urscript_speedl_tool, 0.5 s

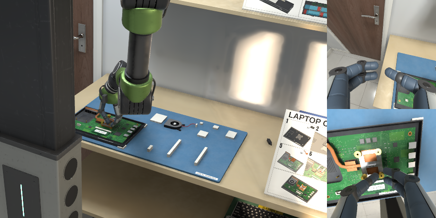R -143 953 1644, 6 100 -2, 90 -7 -43, 9, tips 0 -14 146, 12 12 147, -12 12 146. L -410 702 1785, 16 68 71, 97 2 -24, 12, tips 0 15 129, 12 -14 130, -12 -14 131. Base. Camera 1854, 3 47 88, 100 -7 0

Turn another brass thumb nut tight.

speedl(in_tool([-0.005, 0.000, 0.001, 0.01, 0.12, -2.09]), a=5) # right
rq_move(238) # right
set_thumb([0.000, 0.000, 0.000]) # right
set_index([0.000, 0.000, 0.000]) # right
set_middle([0.000, 0.000, 0.000]) # right
speedl(in_tool([0.000, 0.001, 0.000, 0.00, 0.00, 0.00]), a=5) # left
rq_move(230) # left
set_thumb([0.000, 0.000, 0.000]) # left
set_index([0.000, 0.000, 0.000]) # left
set_middle([0.000, 0.000, 0.000]) # left
set_base([0.000, 0.000, 0.000])
